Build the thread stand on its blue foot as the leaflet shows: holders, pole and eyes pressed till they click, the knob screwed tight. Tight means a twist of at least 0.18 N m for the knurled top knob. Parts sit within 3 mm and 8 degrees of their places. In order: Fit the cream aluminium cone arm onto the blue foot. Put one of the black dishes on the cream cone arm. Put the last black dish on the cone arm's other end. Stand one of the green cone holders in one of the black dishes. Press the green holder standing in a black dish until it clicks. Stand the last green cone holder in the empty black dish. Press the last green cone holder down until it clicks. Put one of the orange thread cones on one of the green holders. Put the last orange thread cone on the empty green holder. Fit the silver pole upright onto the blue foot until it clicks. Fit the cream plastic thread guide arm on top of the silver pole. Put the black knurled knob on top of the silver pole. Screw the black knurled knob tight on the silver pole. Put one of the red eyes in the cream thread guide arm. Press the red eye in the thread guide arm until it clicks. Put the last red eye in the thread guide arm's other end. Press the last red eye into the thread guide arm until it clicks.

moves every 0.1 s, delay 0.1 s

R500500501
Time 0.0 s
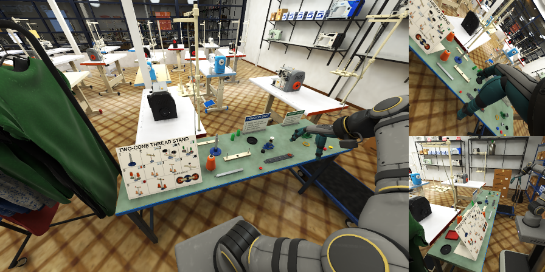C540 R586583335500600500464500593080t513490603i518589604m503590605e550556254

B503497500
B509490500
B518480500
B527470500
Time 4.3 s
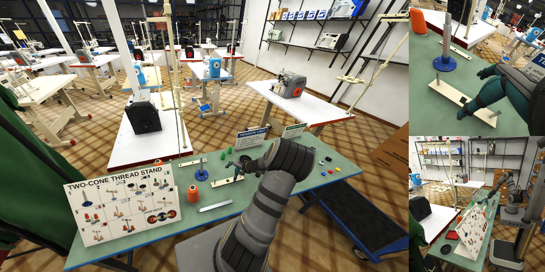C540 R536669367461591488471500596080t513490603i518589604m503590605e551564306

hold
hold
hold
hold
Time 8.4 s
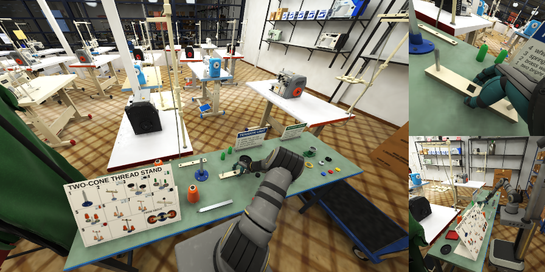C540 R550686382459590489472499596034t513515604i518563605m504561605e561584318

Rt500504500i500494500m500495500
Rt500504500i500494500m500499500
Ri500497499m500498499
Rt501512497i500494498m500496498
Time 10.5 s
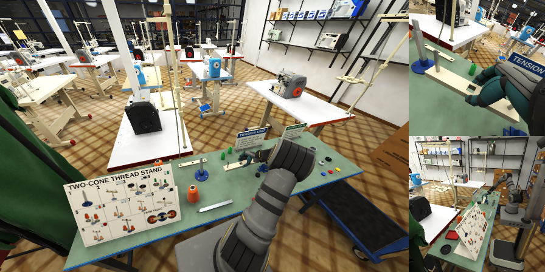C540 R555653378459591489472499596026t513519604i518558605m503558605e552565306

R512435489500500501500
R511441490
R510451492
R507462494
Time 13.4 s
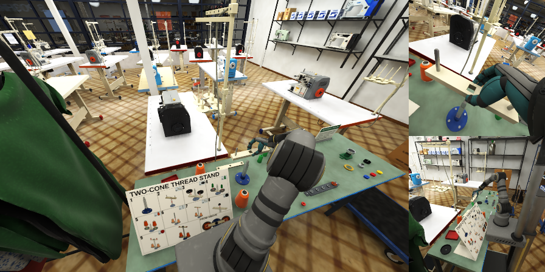C540 R560628373458590489472499596026t513519604i517558605m503558605e546557297

R498511501
R498522503
R497529504
R496528504
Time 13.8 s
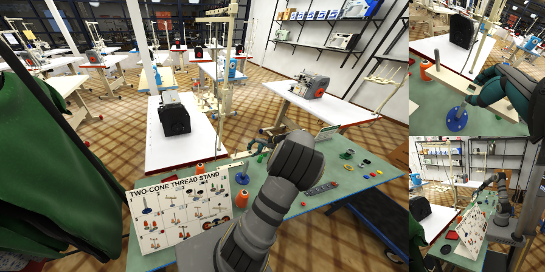C540 R560632374458590489472499596026t513519604i517558605m503558605e547558299

R497519503
R498510502500500499500
hold
hold
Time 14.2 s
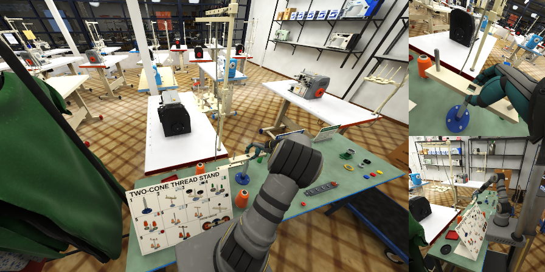C540 R559638375459590489472499596026t513519604i517558605m503558605e548560300

hold
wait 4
R501499498
R503500497499499501500
R504500496
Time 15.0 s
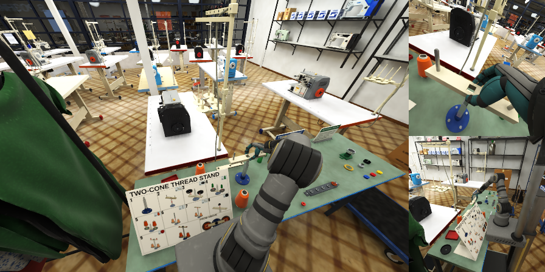C540 R559638374459590489472499596026t513519604i517558605m503558605e548560300

R504500496
hold
hold
hold
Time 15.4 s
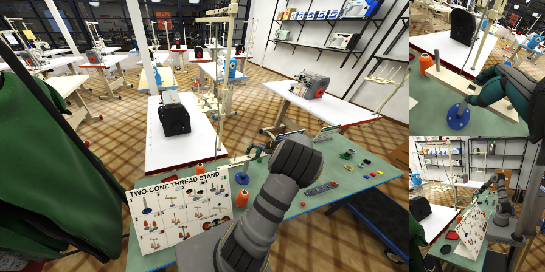C540 R560639373458590488471500596026t513519604i517558605m503558605e549560300

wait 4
R500501501
R500503501
R500506500
R500509500
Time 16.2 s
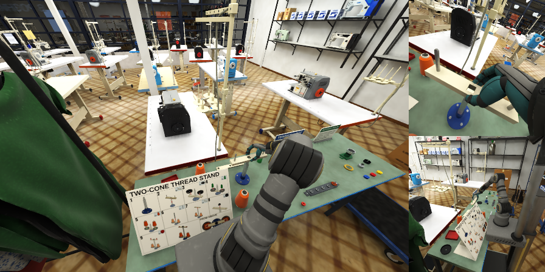C540 R561639373458590488471500596026t513519604i517558605m503558605e549560300

R500511500
R500513500
R500515500
R500518500
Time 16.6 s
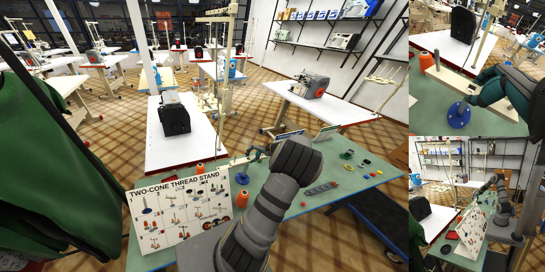C540 R561643373458590488471500596026t513519604i517558605m503558605e551561301

R500517501
R499515501
R500513501
R500513500
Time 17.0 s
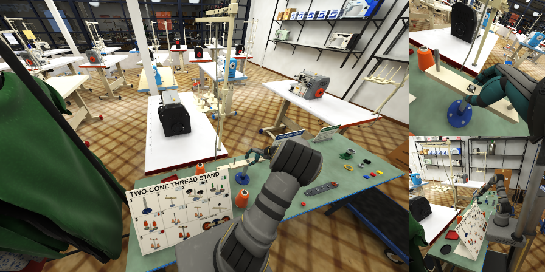C540 R561648373458590488471500596026t513519604i517558605m503558605e552563303

R500516500
R499522500
R499530500
R500537500
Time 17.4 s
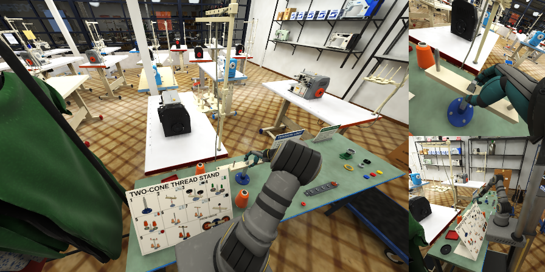C540 R561654373458590488471500596026t513519604i517558605m503558605e554566305

R500541500
R500543501
R500540500
R500535500
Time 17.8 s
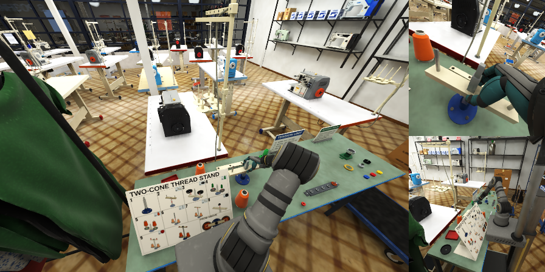C540 R561667373458590488471500596026t513519604i517558605m503558605e559572309

R500526500
R500518500
R500510500t501519495
hold
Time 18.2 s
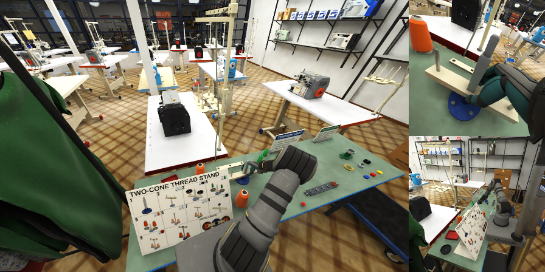C540 R561675373458590488471500596026t513519604i517558605m503558605e561576311

hold
hold
hold
R499500501t501517496i500491498m500494498
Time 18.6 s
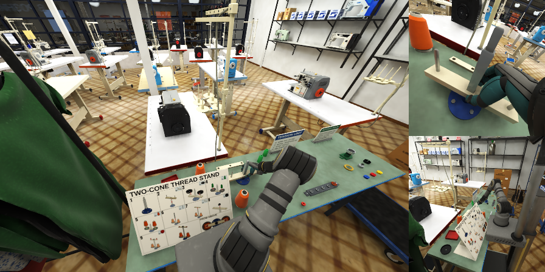C540 R561676373458590488471500596027t512519604i518558605m503558605e562576311

Rt500503501i500508500m500503500
Rt500478500i500531496m500523498
R500500500t500458492i501546488m500542492
Rt500457488i500539488m500542489
Rt500468485m500532487
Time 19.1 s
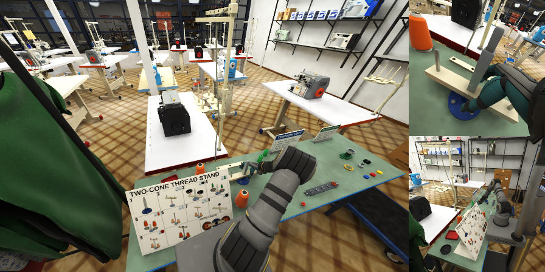C540 R561676373458590488471500596080t512485601i518599597m503595600e562576312

Rt500484489i500511493
Rt501493493i500506495m500507495
hold
R503492501t500506504i500492506m500493506
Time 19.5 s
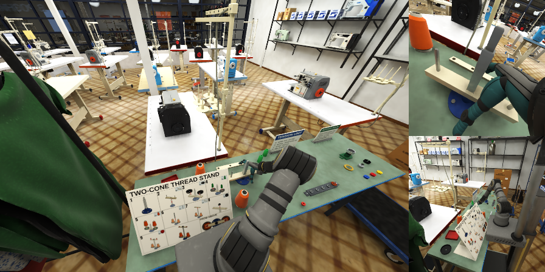C540 R561676373458590488471500596080t513469590i518609590m503610591e562576312

R508480503t500511508i500489509m500488509
R513470504t500511508i500489508
R515467505t500503503i500499500m500499500
R512473504t500494496i500498501m500498501
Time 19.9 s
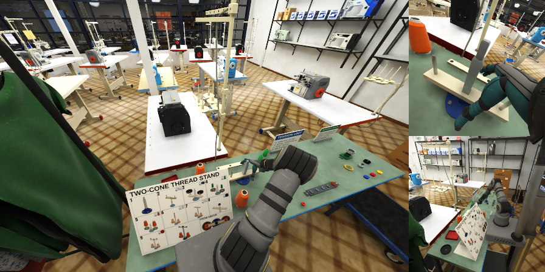C540 R564669374458590488471500596080t513479597i518599598m503600599e560574310

R508483503t500499499m500498501
hold
Rt500503502
Rt500504503m500501500
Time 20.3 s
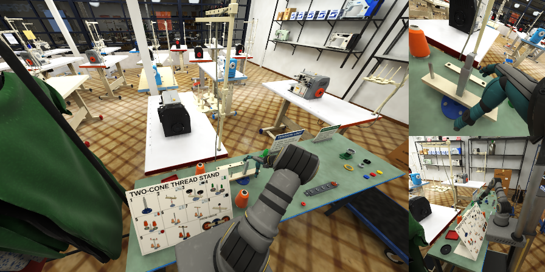C540 R566665375458590488471500596080t513478596i518598599m503598600e560573309

Rt500506503i500495502m500497501
Rt500501500i500499500m500500501
Rt500502501i500499501m500499501 B500496500
Rt500508503i500496502m500497501 B500486500
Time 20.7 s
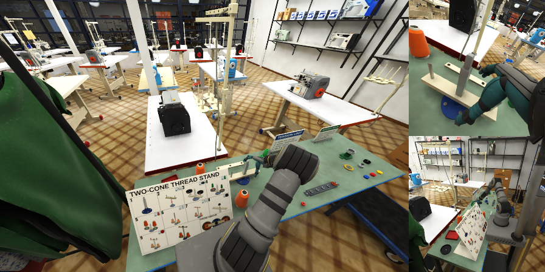C540 R566665375458590488471500596080t513481598i518596599m503598601e560573310

Rt500500501i500502500m500500499 B500472500
R502500501t500498499i500502499m500501499 B500458501
B500447501
B500441501
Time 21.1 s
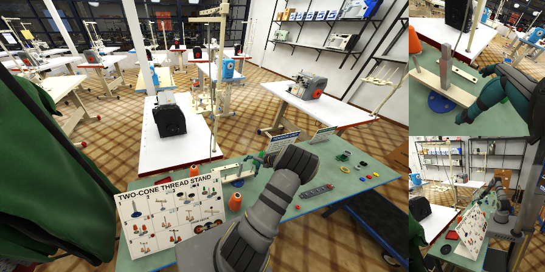C540 R566665375458590488471500596080t513482599i518597599m503598600e560572310

B500440500
B499443500
B499451501
B500462501
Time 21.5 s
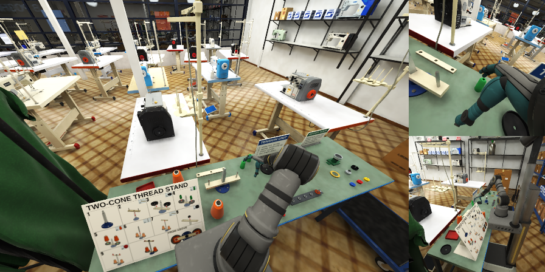C540 R565665375458590488471500596080t513481598i518598599m503598600e559572309

B501476500
B500490500
hold
hold
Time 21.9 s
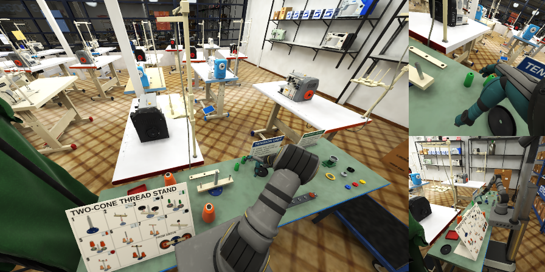C540 R565665375458590488471500596080t513481598i518598599m503598600e559572309

hold
hold
hold
hold
R508503504502498496500
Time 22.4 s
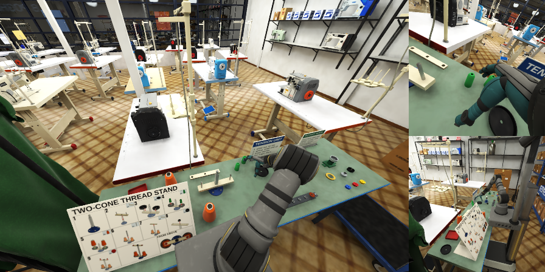C540 R566665375458590488471500596080t513481598i518598599m503598600e560572309

R517507508504495492500
R528512513506492487500
R535516516507489484500
R540517518508488482500
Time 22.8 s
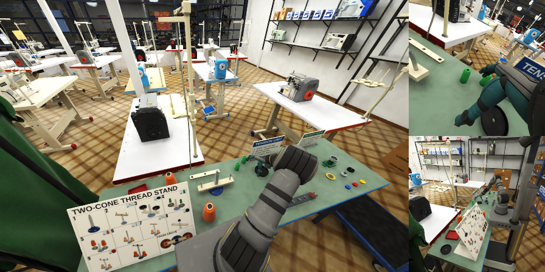C540 R573668378469595490465498594080t513481598i518598599m503598600e562576311

R541518519508487481500
R540518518509487481500
R538517517508488482500
R532514514507490485500
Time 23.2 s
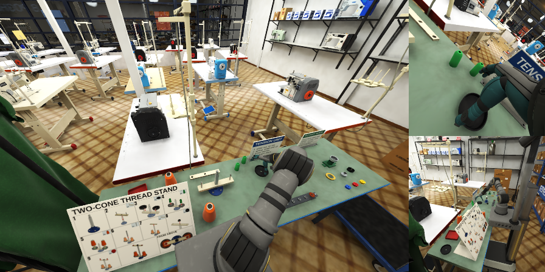C540 R586674384489599495452499588080t513481598i518598599m503598600e565584315

R525511511505492488500
R515507507
R508503504502498496500
hold
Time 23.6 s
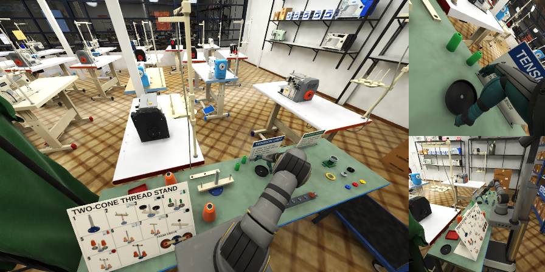C540 R593676386499600499446500584080t513481598i518598599m503598600e567588316

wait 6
R499499501
hold
hold
R499500500
hold
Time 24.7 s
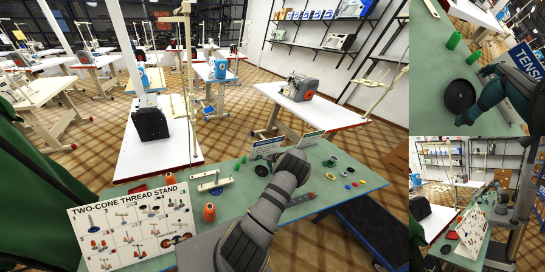C540 R593676387500600500446500584080t513481598i518598599m503598600e567588316

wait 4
R499507500
R499515499
R499523499
R499525499
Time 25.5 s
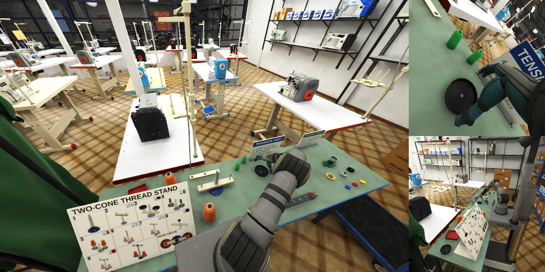C540 R593679387500600500446500584080t513481598i518598599m503598600e567590316

R499523500
R500518500
R500512500
hold
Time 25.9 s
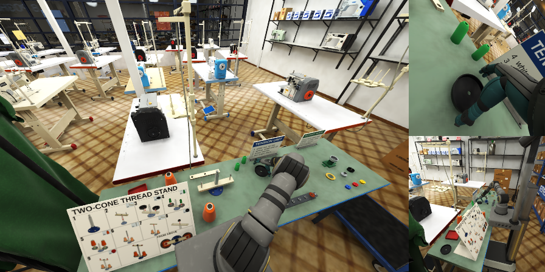C540 R593686386500600500446500584080t513481598i518598599m503598600e569594317

hold
hold
hold
Rt500502502i500498502m500498502
Rt500504503i500495503m500496503
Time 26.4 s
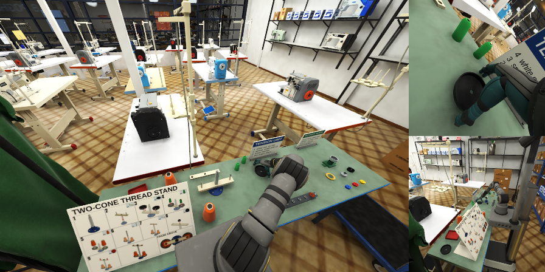C540 R593687386500600500446500584080t513481598i518598599m503598600e569595317

Ri500494503m500495503
Rt500505502i500493504m500495503
Rt500508503m500495502
Ri500495502m500495502
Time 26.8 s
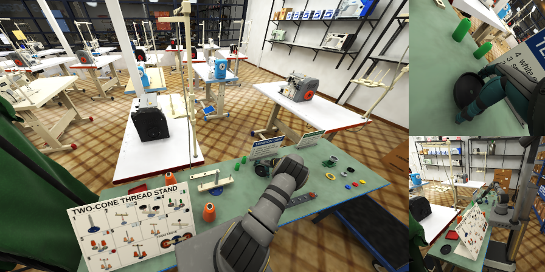C540 R593687386500600500446500584080t513486602i518591603m503592604e569595317

Rt500504502i500495502m500495501
Rt500503501m500496500
Rt500498499i500502499m500495500
Rm500495500
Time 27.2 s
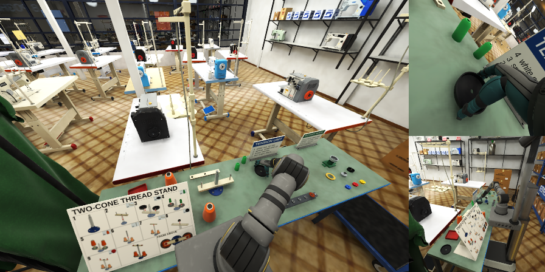C540 R593687386500600500446500584080t513489603i518588605m503587605e569595317

Rm500494500
Rt500502501i500501500m500499500
Rt500510503i500497501
Rt500515505i500494502m500498501
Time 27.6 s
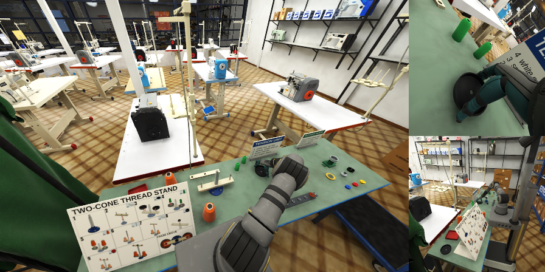C540 R593687386500600500446500584080t513487602i518588605m503584605e569595317

Rt500517504i500491502m500495500
Rt500514504
Rm500494500
Rt500514504
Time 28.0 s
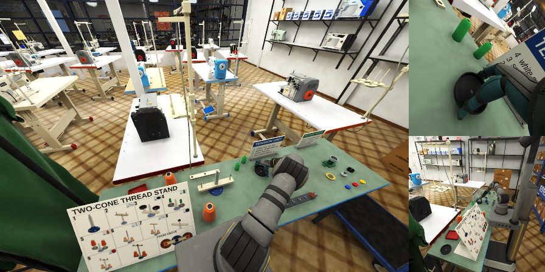C540 R593687386500600500446500584080t513490603i518586605m503584605e569594317

hold
hold
R499492501
R497483500
R488472497
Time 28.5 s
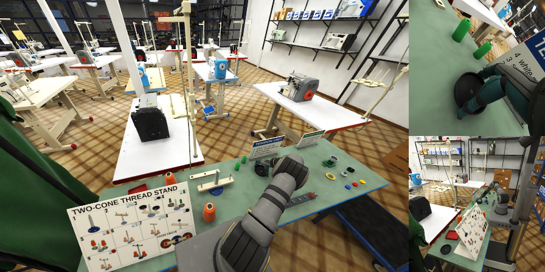C540 R593685386500600500446500584080t513491604i518586605m503584605e568593317

R477465492500499500500
R465460488
R456457484
R451456483
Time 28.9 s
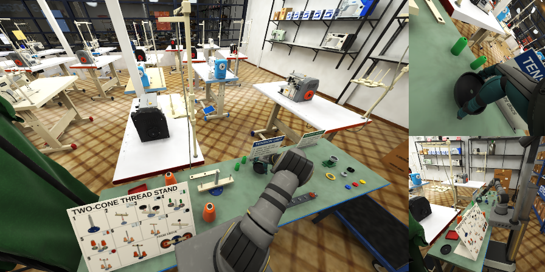C540 R584674383500600500445500584080t513491604i518586605m503584605e563580313

R449456482
R448456481
R448455481
R448455481
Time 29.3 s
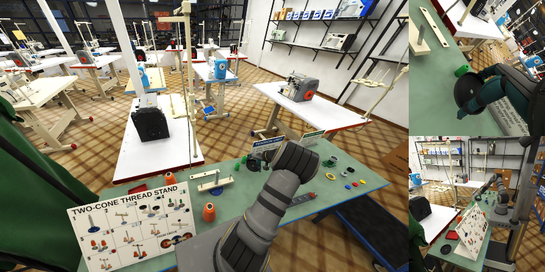C540 R568660378500600500445500584080t513491604i518586605m503584605e553565305

R448455482499499500500
R449456482
R449456482t499512503i499493502m501494501
R452458483
